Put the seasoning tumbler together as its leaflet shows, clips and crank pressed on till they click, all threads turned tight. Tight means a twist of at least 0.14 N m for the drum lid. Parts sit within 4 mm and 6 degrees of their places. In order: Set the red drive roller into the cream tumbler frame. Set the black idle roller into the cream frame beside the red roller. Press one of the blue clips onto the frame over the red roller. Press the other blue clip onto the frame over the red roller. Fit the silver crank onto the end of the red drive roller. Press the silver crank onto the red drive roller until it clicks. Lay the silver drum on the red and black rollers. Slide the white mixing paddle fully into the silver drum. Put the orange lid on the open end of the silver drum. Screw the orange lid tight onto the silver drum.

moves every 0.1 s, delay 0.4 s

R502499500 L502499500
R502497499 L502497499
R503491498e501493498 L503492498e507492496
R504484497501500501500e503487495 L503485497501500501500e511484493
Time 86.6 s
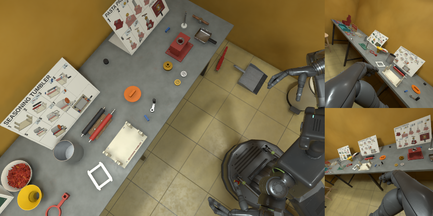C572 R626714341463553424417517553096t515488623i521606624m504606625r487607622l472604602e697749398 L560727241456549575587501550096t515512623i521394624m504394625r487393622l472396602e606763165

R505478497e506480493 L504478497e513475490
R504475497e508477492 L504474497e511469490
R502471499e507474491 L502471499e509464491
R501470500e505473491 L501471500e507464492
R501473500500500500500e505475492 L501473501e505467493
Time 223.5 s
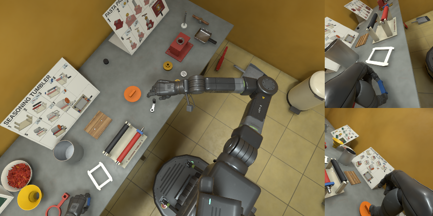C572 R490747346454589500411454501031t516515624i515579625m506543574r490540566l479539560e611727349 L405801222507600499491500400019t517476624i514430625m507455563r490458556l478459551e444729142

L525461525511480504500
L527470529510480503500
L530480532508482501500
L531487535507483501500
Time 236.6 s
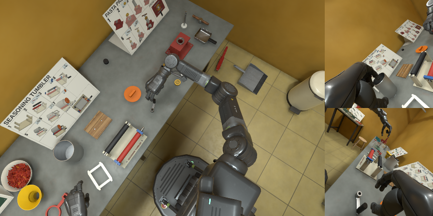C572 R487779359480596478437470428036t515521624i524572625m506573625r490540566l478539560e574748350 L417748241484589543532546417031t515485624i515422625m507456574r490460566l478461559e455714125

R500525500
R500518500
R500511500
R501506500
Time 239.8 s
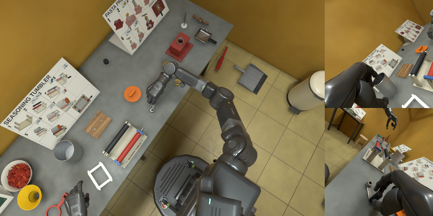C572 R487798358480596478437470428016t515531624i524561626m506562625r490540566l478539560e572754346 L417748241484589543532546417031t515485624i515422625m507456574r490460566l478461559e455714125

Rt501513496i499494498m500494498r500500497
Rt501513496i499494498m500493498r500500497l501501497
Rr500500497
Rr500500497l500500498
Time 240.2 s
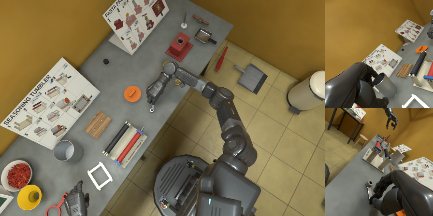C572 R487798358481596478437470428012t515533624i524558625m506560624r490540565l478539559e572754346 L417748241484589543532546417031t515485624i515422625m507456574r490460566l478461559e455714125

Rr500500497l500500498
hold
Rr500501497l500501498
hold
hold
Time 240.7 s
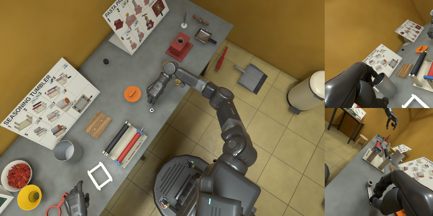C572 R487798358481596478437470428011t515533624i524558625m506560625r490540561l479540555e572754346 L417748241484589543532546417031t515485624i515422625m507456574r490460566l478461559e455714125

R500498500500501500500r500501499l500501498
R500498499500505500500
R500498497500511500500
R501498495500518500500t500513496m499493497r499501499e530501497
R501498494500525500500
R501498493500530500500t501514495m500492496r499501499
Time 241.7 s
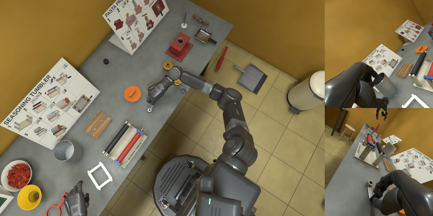C572 R487797357476596484420471447010t515533624i524557625m506560625r490542556l478542551e582755346 L417748241484589543532546417031t515485624i515422625m507456574r490460566l478461559e455714125

R498498492500530501500
R498498492500529501500t501516494i499493498m500491496e507523479
R497499493500530501500t501518494m500490496
R497499494500533500500t501519493i498492497
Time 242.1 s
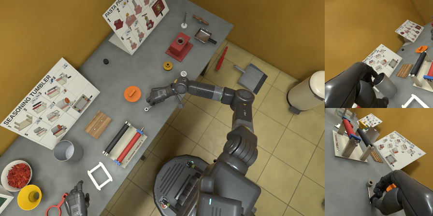C572 R486798354472596496405471485010t515533624i524557625m506560625r490543556l478542551e596753343 L418748241484589543532546417031t515485624i515422625m507456574r490460566l478461559e455714125

R498499495500534500500m499489495
R498499495500535500500t502520493i498491497m499488495
R498500496500534500500
R498500495500534499500
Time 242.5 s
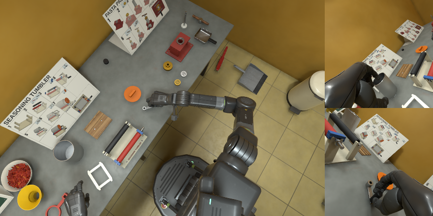C572 R486797351471595507407470523010t515534623i524557625m507560625r490543556l478542551e600760337 L418748241484589543532546417031t515485624i515422625m507456574r490460566l478461559e455714125

R498500495500534499500
R497500494500533499500
R497501494500530499500
R497502495500526499500e466506481
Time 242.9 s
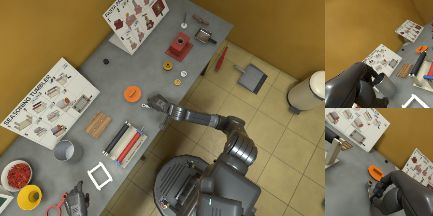C572 R485797350476595519427470561009t515534624i524556625m506560625r490543556l478542551e591778318 L418748241484589543532546417031t515485624i515422625m507456574r490460566l478461559e455714125

R498502497500518499500e478501496
R499502499500510499500e489498505
hold
hold
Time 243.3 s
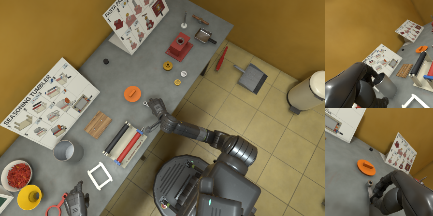C572 R485797348486595527458470586009t515534624i524556625m506560625r490543556l478542551e576787301 L417748241484589543532546417031t515485624i515422625m507456574r490460566l478461559e455714125

hold
R500499501500500500500
hold
R501500501t501515495i499494498m500491496
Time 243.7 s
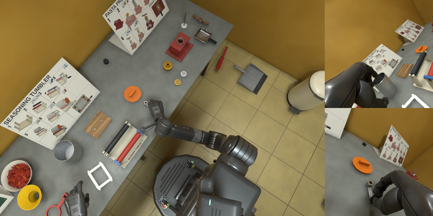C572 R484798347491595528469470590009t515534624i524556625m506560625r490543556l478542551e570787300 L417748241484589543532546417031t515485624i515422625m507456574r490460566l478461559e455714125

Rt500504499i500498499m500497499
Rt500499500i500501500m500501500
Rt500499500i500502500m500501500
Rt500499500i499502500m500502500
Rt500498500i500502500m500502500
Rt500494500i500509500m500506500r500499502l500499501
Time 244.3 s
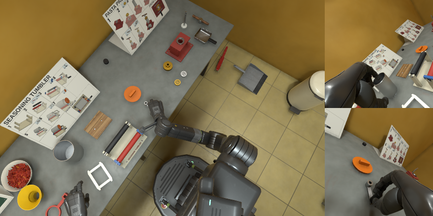C572 R484798347491595528469470590011t514532624i525556625m506560625r490543556l478542551e570787300 L417748241484589543532546417031t515485624i515422625m507456574r490460566l478461559e455714125

Rt501490500i500514500m500510500r500498503l500498504
Rt501492500i500511500r500497504l501497504
Rr500499506l501499505
Rm500501500r500500504
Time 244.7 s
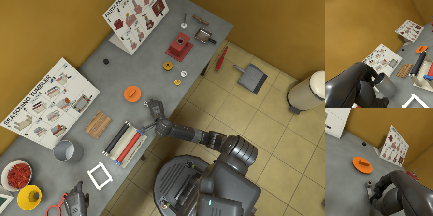C572 R484798347491595528469470590016t514530624i524559625m506563625r490543556l478542551e570787300 L417748241484589543532546417031t515485624i515422625m507456574r490460566l478461559e455714125

Rr500500504l500500503
Ri499500500
Rr500500502l500500502
hold
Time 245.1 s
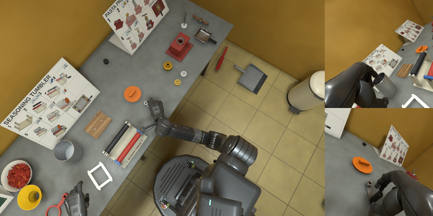C572 R484798347491595528469470590036t515522624i524572625m506572625r490540562l478539556e570787300 L417748241484589543532546417031t515485624i515422625m507456574r490460566l478461559e455714125

Rr500500501l501500501
R500499501
R500497501
R500494501
R500488501
R500483501500499500500
R500478501500495501500
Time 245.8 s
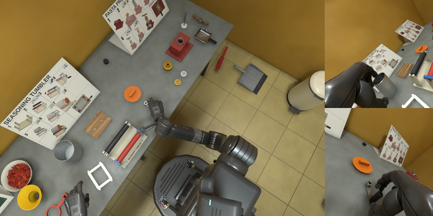C572 R484798347491595528469470590036t515521624i523572625m506572625r490540566l479539560e570787300 L417748241484589543532546417031t515485624i515422625m507456574r490460566l478461559e455714125

R501478502501490501500
R500481503502483502500
R500486504502477503500
R500492505502472504500e540487529
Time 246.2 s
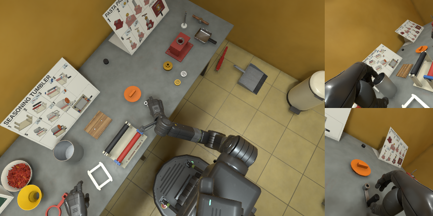C572 R484793347490595528468470590036t515521624i523572625m506572625r490540566l479539560e569787301 L417748241484589543532546417031t515485624i515422625m507456574r490460566l478461559e455714125

R500495505502469504500
R499497505503468503500
R498497506503467503500
R497499507502467501500
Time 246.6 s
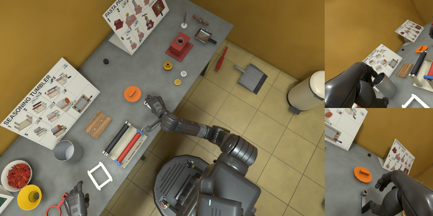C572 R484786348483595527452468582036t515521624i523572625m506572625r490540566l479539560e574785307 L417748241484589543532546417031t515485624i515422625m507456574r490460566l478461559e455714125

R496499508501467500500
R494499508502467498500
R494500509502468497500
R495500510502468495500
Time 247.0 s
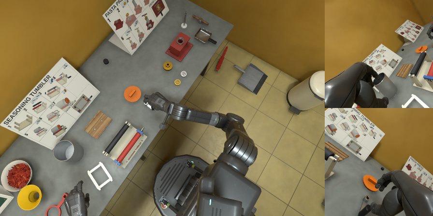C572 R482785349467593519422462550036t515521624i523572625m506572625r490540566l479539560e590776321 L418748241484589543532546417031t515485624i515422625m507456574r490460566l478461559e455714125

R495500511502469495500
R494499511502469494500e478480520
R493499509502469494500
R493498507503468492500
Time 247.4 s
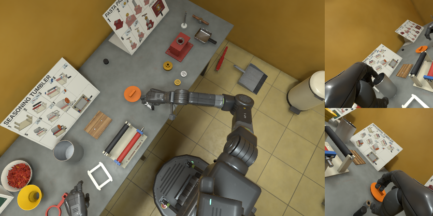C572 R480785351465593507407464511036t515521624i523572625m506572625r490540566l479539560e597758339 L418748241483589543532546417031t515485624i515422625m507456574r490460566l478461559e456714125

R493498505504469490500
R493498505505470488500
R493498504506471487500
R494498504506474487500
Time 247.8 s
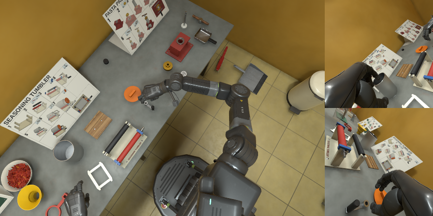C572 R478785355472596497408473471036t515521624i523572625m506572625r490540566l479539560e589748348 L418748241483589543532546417031t515485624i515422625m507456574r490460566l478461559e455714125

R496499503505478489500
R498499502504484492500
R499500501503490495500
hold
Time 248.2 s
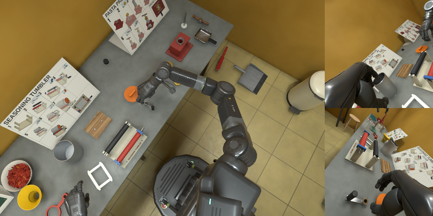C572 R476785356489599496424489436036t515521624i523572625m506572625r490540566l479539560e571747351 L417748241484589543532546417031t515485624i515422625m507456574r490460566l478461559e455714125

hold
R501499500500500499500
hold
R500500500
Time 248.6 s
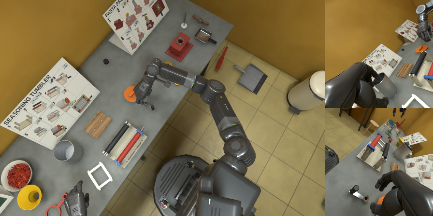C572 R475785357499600500438499422036t515521624i523572625m506572625r490540566l479539560e559743351 L417748241484589543532546417031t515485624i515422625m507456574r490460566l478461559e455714125

R500505500
R500511499
R500520498500499500500
R500527497
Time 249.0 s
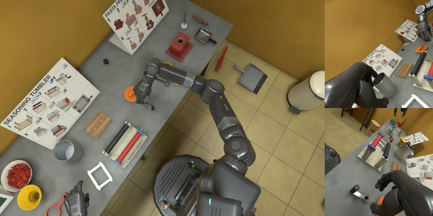C572 R475785357500600500438500421036t515521624i523572625m506572625r490540566l479539560e558743351 L417748241484589543532546417031t515485624i515422625m507456574r490460566l478461559e455714125

R500531497
R500529498
R500524498
R500517499500499501500
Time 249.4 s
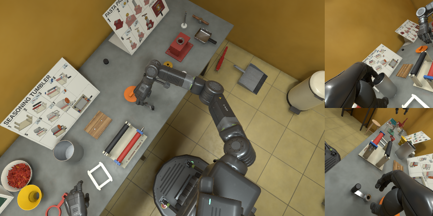C572 R475790357501600500439500421036t515521624i523572625m506572625r490540566l479539560e557744350 L417748241484589543532546417031t515485624i515422625m507456574r490460566l478461559e455714125

R501510500
R501505500
hold
hold
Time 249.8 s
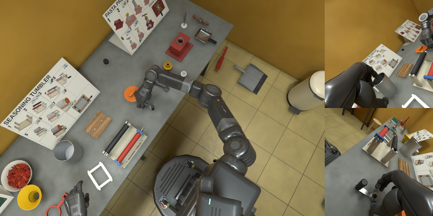C572 R474801356500600500439500421036t515521624i523572625m506572625r490540566l479539560e556749348 L417748241484589543532546417031t515485624i515422625m507456574r490460566l478461559e455714125

hold
Rt500503500i500498500m500496500
Rt500508500i500492500m500491500
Rt500511500i500489500m500489500
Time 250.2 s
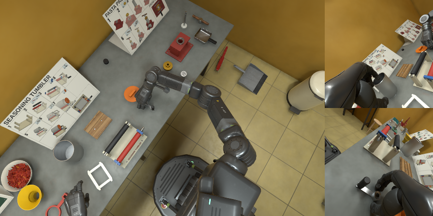C572 R474803356500600500440500420036t515521624i523572625m506572625r490540566l479539560e556750347 L417748241484589543532546417031t515485624i515422625m507456574r490460566l478461559e455714125

Rt500502500i500499500m500499499
Rt501509498i500496499m500495498r500500498l500500498
Rt501517495i499492498m499491497r500500497
Rt502522493i499489497m499488496r500500497l501500497
Rr500500497
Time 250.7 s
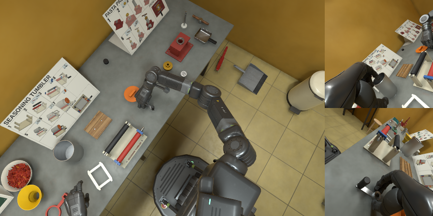C572 R474803356500600500440500420019t515529624i523563625m506563625r490540566l479539560e556750347 L417748241484589543532546417031t515485624i515422625m507456574r490460566l478461559e455714125

Ri499491497m500490496r500500497l501501498
R500500500r500500497l500500498
Rr500500497l500500498
Rl500500498
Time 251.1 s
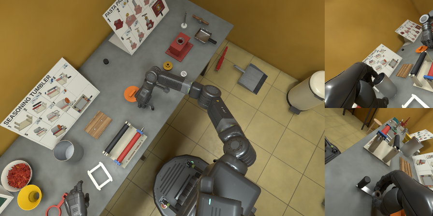C572 R474803356500600500440500420014t516533623i523562625m506561625r490540563l479539557e556750347 L417748241484589543532546417031t515485624i515422625m507456574r490460566l478461559e455714125

Rr500501497l500501498
hold
hold
R501499500r500501499l500501499
R501497500
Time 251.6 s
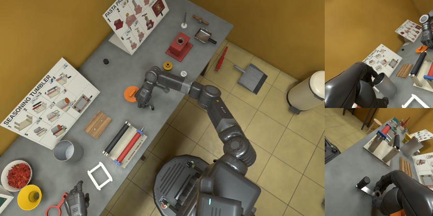C572 R474803356500600500440500420014t516533624i524562625m506561625r490540559l479540554e556750347 L417748241484589543532546417031t515485624i515422625m507456574r490460566l478461559e455714125

R501492500
R501486500500501500500r499501499l500501499
R501478499500503501500
R502473498499505503500e514492507
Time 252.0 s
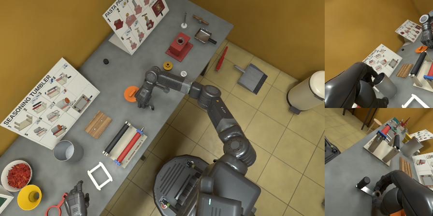C572 R474803356500600500440500420014t516533624i524562625m507561625r490542557l478541552e556750347 L417748241484589543532546417031t515485624i515422625m507456574r490460566l478461559e455714125

R503473496497510505500
R504476494496516508500
R506483491495522511500
R507489489494525512500
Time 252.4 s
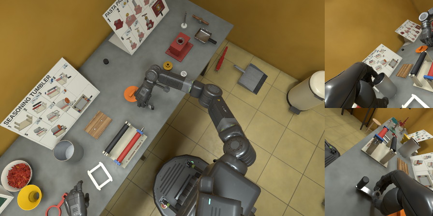C572 R474798356499600500438499422014t516533624i524562625m506561625r490542556l478542551e557749348 L417748241484589543532546417031t515485624i515422625m507456574r490460566l478461559e455714125

R507493488491527512500
R506493488489527510500
R505493488486526506500
R505493488483524502500
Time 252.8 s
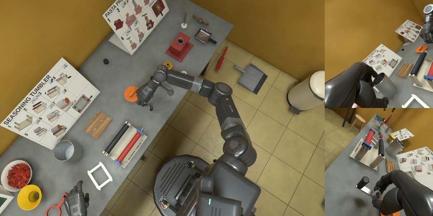C572 R475790353487599496422488438014t516533624i524562625m506561625r489542556l478542551e569748350 L417748241484589543532546417031t515485624i515422625m507456574r490460566l478461559e455713125

R504494488479523499500
R504494488476522497500
R505494488475522496500
R505493488475521496500
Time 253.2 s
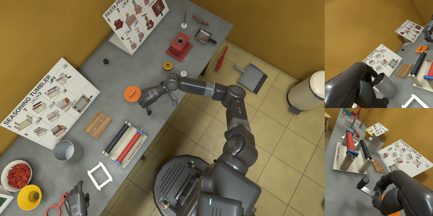C572 R477787348474596488408472472014t516533624i524562625m506561625r489542556l478542551e585750348 L418748241484589543532546417031t515485624i515422625m507456574r490460566l478461559e455713125

R505494488476521496500e514494499
R505494489475521496500
R505495489474520495500
R504496491473518495500
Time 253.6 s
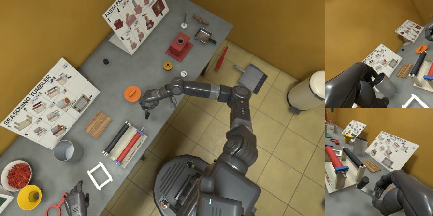C572 R478785344472591470404472504014t516533624i524562625m506561625r489542556l478542551e591750347 L417748241484589543532546417031t515485624i515422625m507456574r490460566l478461559e455713125

R503497492473515494500
R503498494472513493500
R503498495470512493500
R503499496469511493500
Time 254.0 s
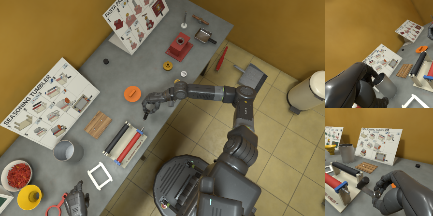C572 R480783338466580450409485538014t516533624i524562625m506561625r489542556l478542551e597748346 L418748241484589543532546417031t515485624i515422625m507456574r490460566l478461559e455713125

R502500496470511493500
R502500496470510493500
R503500496470510494500
R503500495470510494500
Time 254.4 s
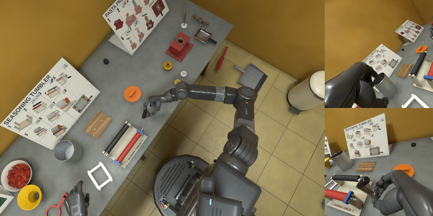C572 R482781335461557428419515556013t516533624i524562625m506561625r489542556l478542551e598749345 L418748241484589543532546417031t515485624i515422625m507456574r490460566l478461559e455713125

R502501494471510494500
R501503492473509494500
R499506491478508495500
R497510489483506496500
